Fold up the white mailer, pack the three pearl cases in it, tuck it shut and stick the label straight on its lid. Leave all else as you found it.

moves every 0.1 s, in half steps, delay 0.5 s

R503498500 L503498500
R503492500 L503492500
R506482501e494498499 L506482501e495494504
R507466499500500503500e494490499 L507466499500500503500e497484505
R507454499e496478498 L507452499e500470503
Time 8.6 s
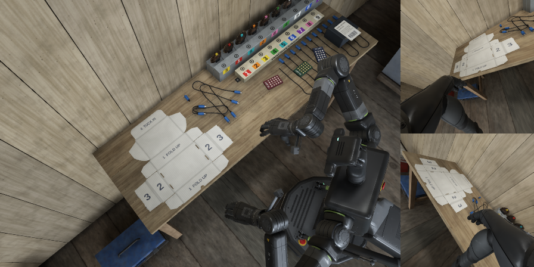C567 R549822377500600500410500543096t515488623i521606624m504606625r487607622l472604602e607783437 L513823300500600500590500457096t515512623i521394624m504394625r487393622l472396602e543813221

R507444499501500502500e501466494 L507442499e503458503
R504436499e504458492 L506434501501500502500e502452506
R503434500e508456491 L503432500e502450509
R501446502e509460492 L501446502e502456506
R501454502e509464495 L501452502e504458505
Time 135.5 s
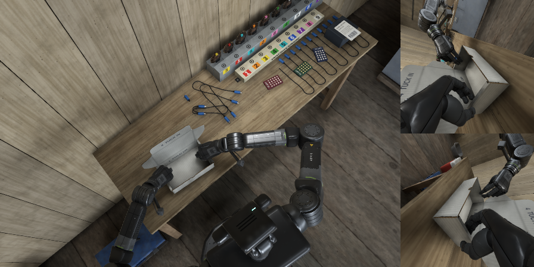C567 R471854377470584546416499446022t514527624i523564625m506564624r490542557l478541552e583809371 L425849347473587541417501444019t516473624i526440624m507439624r490458558l478459552e395813242

Rr500500502
Rr500500502l500500501 Lr500501501l501500501
Lr500501501
R502498499r500500502 Li499500500
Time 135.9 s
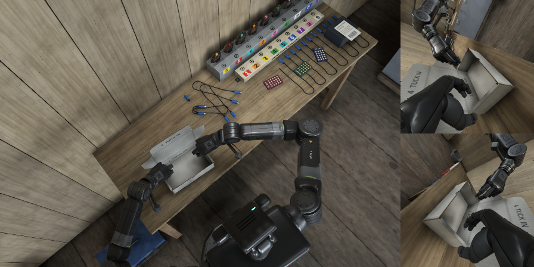C567 R471845377476590537416500446043t514517625i523576625m506576625r490541562l478540556e579802374 L425844347476590537417501444044t515483625i525424626m507424625r490458563l478460557e394810244

R503498500r500499501l501500501 Lr500501501l500501501
hold
hold
Rl500499501
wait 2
R528478509482502491500t500495500i500506500m500506500 L483478475484496490500t500505500i500495500m500494500
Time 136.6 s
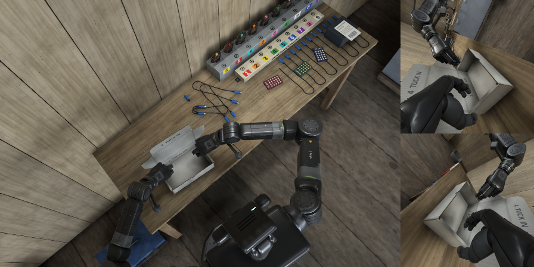C567 R471844377476590537416500446044t515517625i523576625m506576625r490541566l478540559e579802374 L425844347476590537417501444045t515483625i524424625m506424626r490460565l479461559e394810244

R554460513467506481500t500489500i500511500m500511500 L468460451470488478500t500510500i500489500m500489500
R576456508460520479500t500485500i500515500m500515500 L465456431466476471500t500515500i500485500m500485500
R581476492463534483500 L479476422472464471500
R581492483470544488500 L488492418478456476500
R579498480474548490500 L490498418481452479500
R578500479474548490500 L493500418481450479500
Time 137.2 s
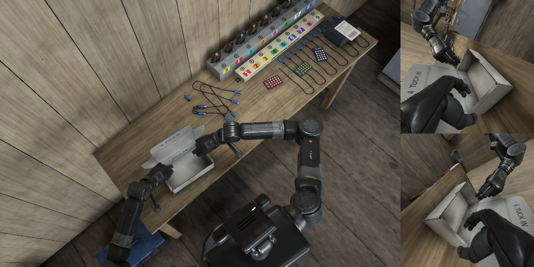C567 R472844378478591535416500446046t515516625i523577625m507578625r490540566l479539560e579801374 L424844346477591534418501443047t515484625i523423625m506423626r490460566l479461560e394809244

R573502480477548490500 L493502424482452481500
R548502487485532494500 L495500450487468487500
R522500492 L497500477
hold
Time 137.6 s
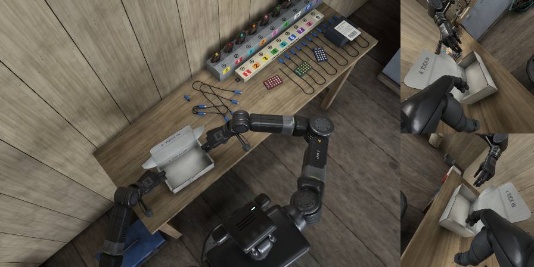C567 R487839377492599514407498463075t515502625i523592625m507592625r490540566l479539560e589797373 L419839331490599513431502427075t515498625i523408625m506408626r490460566l479461560e391803235

L498500501500500500500
hold
hold
L502498499 B500499500
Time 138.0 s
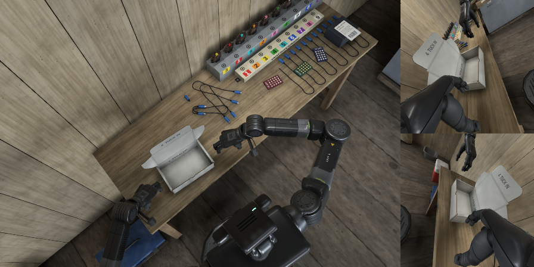C567 R501839373500600501400500491076t515501625i523592625m507592625r490540566l479539560e602794368 L418839317499600500455500411077t515499625i523408625m506408626r490460566l479461560e391799221

B501494500
B502487500
B502479500
B503472500
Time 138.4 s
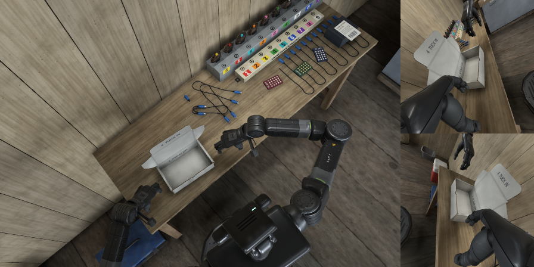C567 R501839373500600500400500492076t515501625i523592625m507592625r490540566l479539560e602794368 L418839317500600500456500410077t515499625i523408625m506408626r490460566l479461560e391798220

B504465500
B505459500
R501500502 B505453500
Re497492503 B506448500
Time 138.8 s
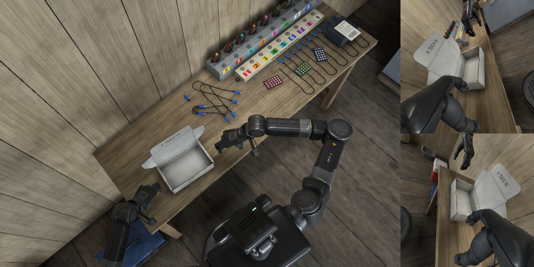C567 R502839374500600501400500492076t515501625i523592625m507592625r490540566l479539560e604794369 L419839318500600500456500410077t515499625i523408625m506408626r490460566l479461560e393798222

B507443500
B508438499
B508434499
B508431500
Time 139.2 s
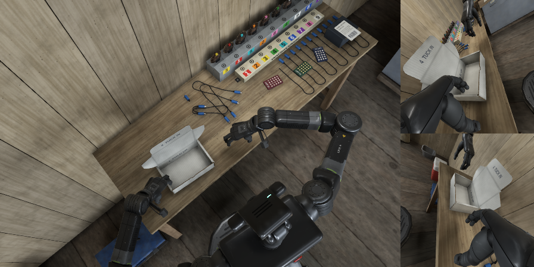C567 R513839383500600501400500492076t515501625i523592625m507592625r490540566l479539560e614794378 L430839327500600500456500410077t515499625i523408625m506408626r490460566l479461560e404798231

B509429500
B509427500
B509427500
B509426500
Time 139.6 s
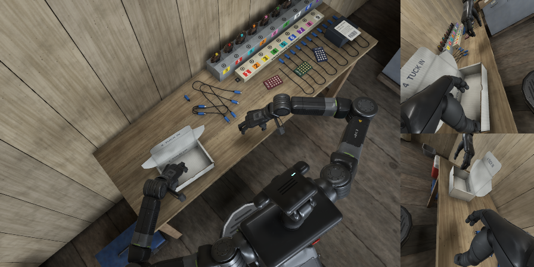C567 R531839397500600501400500492076t515501625i523592625m507592625r490540566l479539560e632793393 L448839341500600500456500410077t515499625i523408625m506408626r490460566l479461560e421798246

B509426500
B509427500
B508430500
B508433500
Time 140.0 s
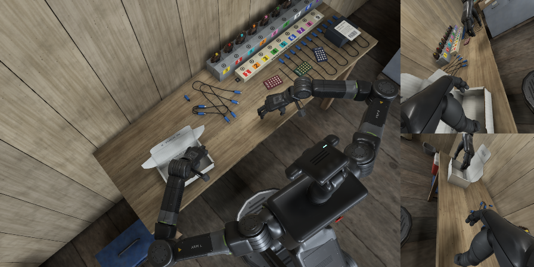C567 R553839416500600501400500492076t515501625i523592625m507592625r490540566l479539560e654793411 L470839360500600500456500410077t515499625i523408625m506408626r490460566l479461560e443798264

B507436500
B507439500
B507443500
B507449500
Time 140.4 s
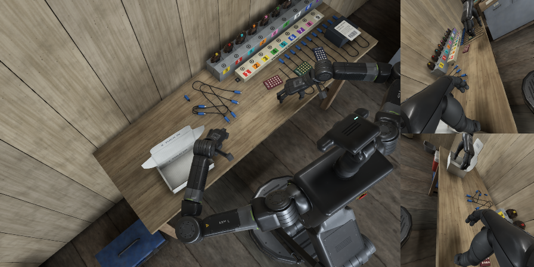C567 R577840436500600500400500492076t515501625i523592625m507592625r490540566l479539560e678793431 L494839380500600500456500410077t515499625i523408625m506408626r490460566l479461560e467798284

B506455500
B504461500
B504468500
B503475500
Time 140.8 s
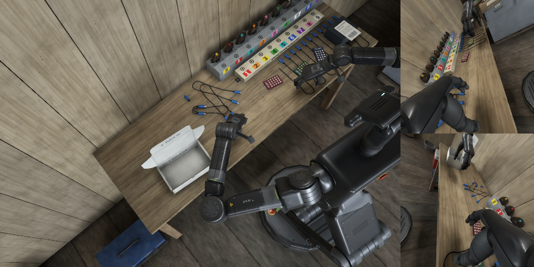C567 R597840453500600500400500492076t515501625i523592625m507592625r490540566l479539560e698793448 L515839397500600500456500410077t515499625i523408625m506408626r490460566l479461560e488798301

B502481500
B501488500
hold
hold
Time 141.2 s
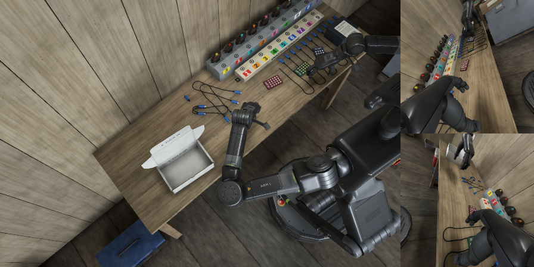C567 R612840466500600500400500492076t515501625i523592625m507592625r490540566l479539560e713793461 L530839410500600500456500410077t515499625i523408625m506408626r490460566l479461560e502798313

hold
hold
hold
hold
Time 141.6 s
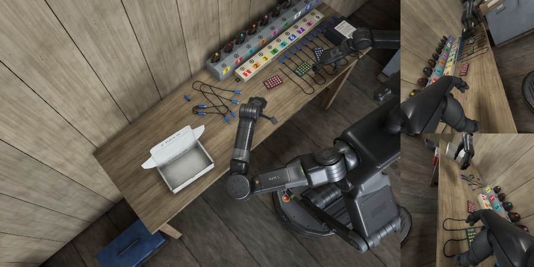C567 R619840471500600500400500492076t515501625i523592625m507592625r490540566l479539560e720793466 L536839415500600500456500410077t515499625i523408625m506408626r490460566l479461560e509798319

R507500528500498500500 L517500537500484500500
R510502557500496500500 L532502575500466500500
R513502580500494500500 L544502603500456500500
R515504583500494500500 L542502607500454500500
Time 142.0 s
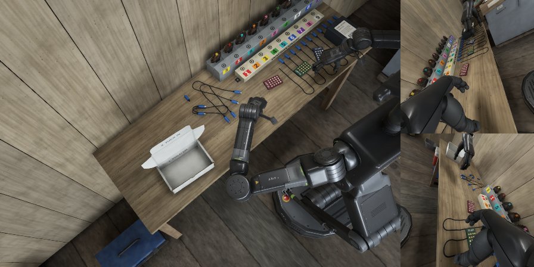C567 R618839471500600501400500492076t515501625i523592625m507592625r490540566l479539560e720793466 L536839415500600500456500410077t515499625i523408625m506408626r490460566l479461560e509798319

R516504580500494500500 L544502606501454502500
R514502578500494500500 L544500603501452502500
R513500577 L544500603501452502500
R514502578500496500500 L544500603501454502500
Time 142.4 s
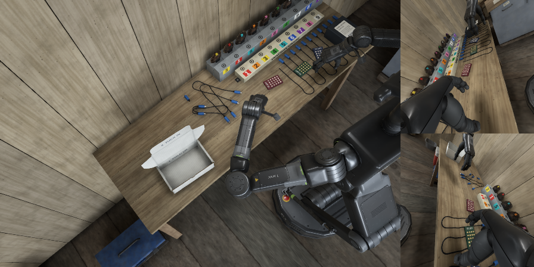C567 R620840475500600501400500491076t515501625i523592625m507592625r490540566l479539560e720793466 L538840421500600500465500406077t515499625i523408625m506408626r490460566l479461560e509801325

R513504577500494500500 L543502601501454502500
R515508576 L543504601501454502500
R513520567500494500500 L542512600502454499500
R510538557 L538524592502458499500e570504600
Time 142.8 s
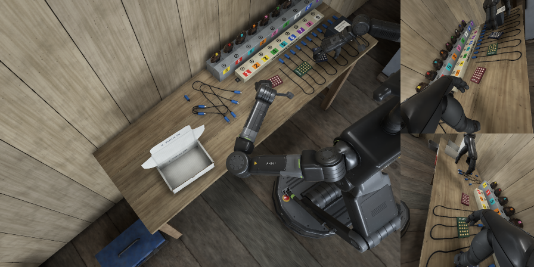C567 R622841491500600500401500487076t515501625i523592625m507592625r490540566l479539560e717794467 L546841441500600499494499400077t515499625i523408625m506408626r490460566l479461560e512809347

R506556533 L529554564501470502500
R503564513 L514576533501484502500
R500548500503500500500e494514499 L503566507
L499532498502498499500
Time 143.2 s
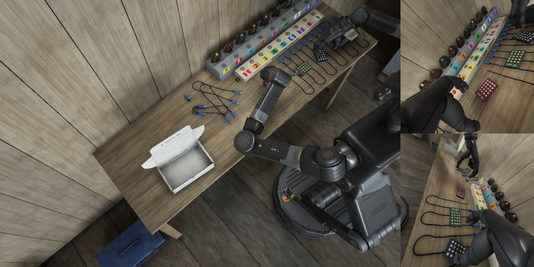C567 R625842506500600499401500484076t515501625i523592625m507592625r490540566l479539560e712795469 L555841460500600499524499403077t515499625i523408625m506408626r490460566l479461560e521812370

hold
hold
R500498497
R498506507 L499508496
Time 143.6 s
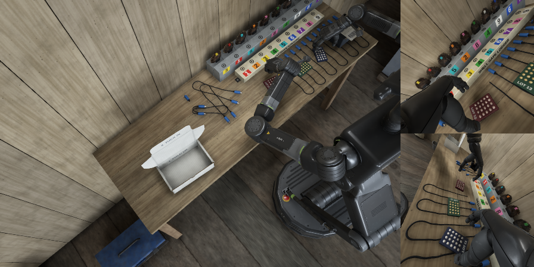C567 R627851514500600499402500482076t515501625i523592625m507592625r490540566l479539560e707799470 L561850474500600499543500410077t515499625i523408625m506408626r490460566l479461560e532815384

R492520525 L498522494500498500500
R491534530499500498500 L497540493501496502500
R493544521 L498548494
R498544507 L499546496
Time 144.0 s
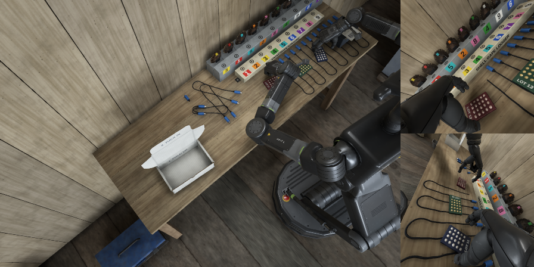C567 R626854514500600500402500482076t515501625i523592625m507592625r490540566l479539560e707799470 L561854475500600500544500410077t515499625i523408625m506408626r490460566l479461560e533817383

R500538497 L500536497500500500500
R499524496 L500524497
R500516497 L500516497
L500508497
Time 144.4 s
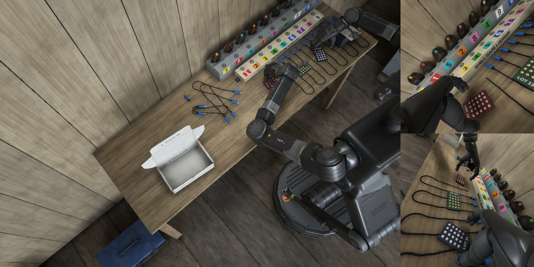C567 R625859518500600499402500482076t515501625i523592625m507592625r490540566l479539560e703801471 L560859474500600500546500411077t515499625i523408625m506408626r490460566l479461560e534819382

hold
hold
R500500497
Lm500499500
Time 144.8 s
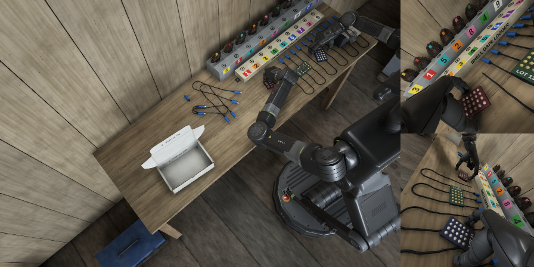C567 R625866519500600499402500482076t515501625i523592625m507592625r490540566l479539560e700805471 L560866474499600500546500411077t515499625i523408625m506408626r490460566l479461560e535823381

Rt500504500i500494500m500495500 Lt500496500i500505500m500505500
hold
Rt500504500i500494500m500495500 Li500505500
Rt500504500i500494501m500495501 Lt500497500i500505500m500505500
Rt500504500i500494501m500495501 Lt500496500i500505500m500505500
Rt500504500i500495500m500495500 Li500505500m500505500
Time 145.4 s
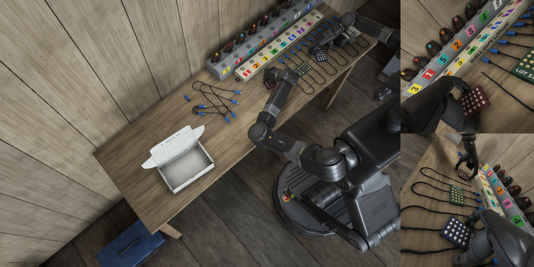C567 R625866519500600500402500482076t515501625i523592625m507592625r490540566l479539560e700805471 L560867474499600500546501411077t515499625i523408625m506408625r490460566l479461560e535823381

Rt500504500i500496500m500495500 Lt500496500i500505500m500505500
Rt500504500i500495500m500495500 Lt500496500i500505500m500505500
Rt500504500i500495500m500495500 Lt500496500i500505500m500505500
Rt500504500i500495500m500495500 Lt500496500i500505500m500505500
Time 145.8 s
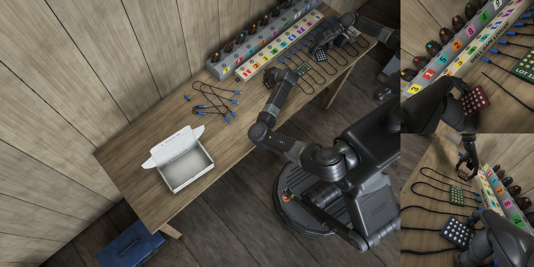C567 R625866519500600500402500482064t515507625i523584626m507589625r490540566l479539560e700805471 L560867474499600500546501411066t515495625i523415625m506413625r490460566l479461560e535823381

Rt500499500i500500499m500495500 Lt500496500i500505500m500505500
Rm500495500 Lt501500500i501500500m500505500
Rm500495500 Li500499500m500505500
Lt500497500i500502500m500501500
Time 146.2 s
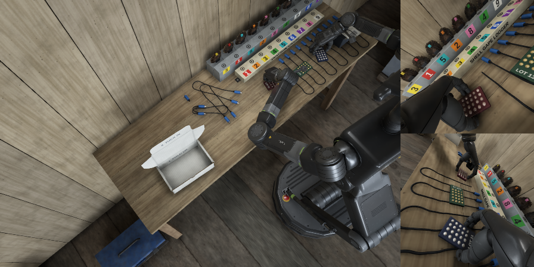C567 R625866519500600499402500482055t515511625i523579626m507584625r490540566l479539560e700805471 L560867474500600500546500411057t515492625i523421625m506418625r490460566l479461560e535823381

Rt500502500m499500500 Lt500489499i499505499m500503499r500499498l500499498
Rt500509499i500497500m500498499r500500499l500500499 Lt500482498i499508499m500506498r500500497l501500497
Rt501516499i500494500m500494499r500500497l501500497 Lt501481498i499509499m500508498r500500497l501499497
Rt501518498i499492499m500491498 Lt501481498i499510499m500509498r500500497l501499497
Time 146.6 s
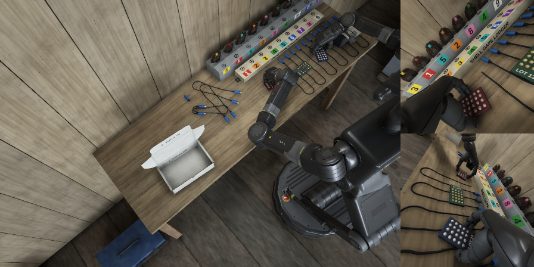C567 R625866519500600499402500482054t515510625i524579625m507579625r490540566l479539560e700805471 L560867474500600500546500411053t515491625i524423625m506423625r490460566l479461560e535823381

Ri499492499r500500497l501501497 Lm500510498r500500497
Rt501518498i499490499m499489498r500500497l501500497 Lr500500497l500500498
Rl501500498 Lm500509498r500500497l500500498
Rr500500497l500500498
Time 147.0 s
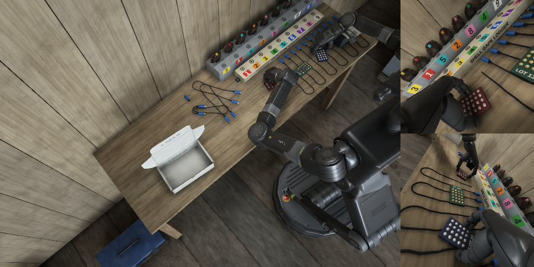C567 R625866519500600500402500482052t515512624i524579625m506579625r490540565l478539559e700805471 L560867474500600500546500411051t515489624i523424625m506423625r490460564l479461557e535823381

Lr500499497l500499498
Rm500491498r499501497l500500498
hold
Rt500519497l500501498 Li500510498r499499499l500499499
